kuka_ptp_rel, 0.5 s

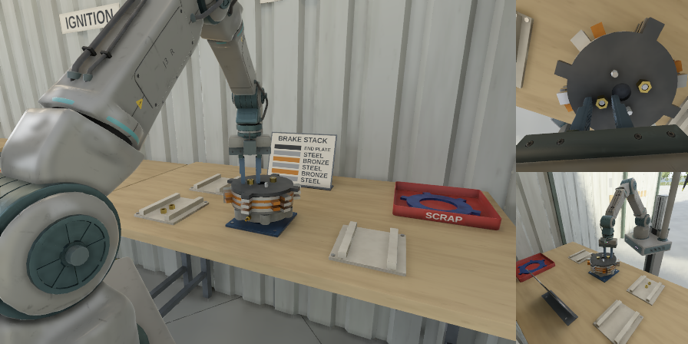R joints -26 38 15 87 -11 56 -13, 519 339 133, 0 0 -100, 84 -54 0, 30. Torso joints 511. Base. Camera 90 -324 370, 55 79 -27, 82 -57 -2

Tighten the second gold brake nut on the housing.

PTP_REL {A1 9.36, A2 2.54, A3 14.73, A4 0.09, A5 -11.61, A6 2.09, A7 -56.31}
